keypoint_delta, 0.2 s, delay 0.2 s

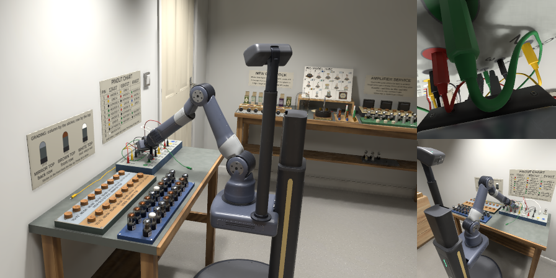R -347 698 2012, -50 59 64, -80 -4 -59, 16. Base. Camera 767, 1 29 96, 100 -3 0

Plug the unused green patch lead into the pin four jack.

R493475511 B500500500
